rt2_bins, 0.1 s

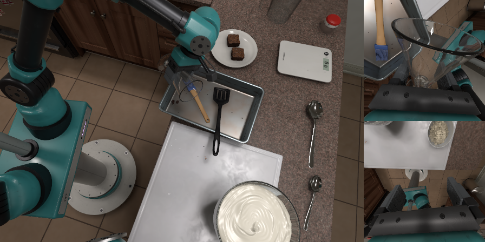R 551 -294 334, 0 0 -100, 0 -100 0, 94. L 552 248 166, -36 -35 -87, -72 -49 49, 60. Camera 600 -145 812, -2 35 -94, 100 10 1

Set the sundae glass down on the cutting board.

0 128 128 128 128 128 128 0 129 112 128 117 118 132 120
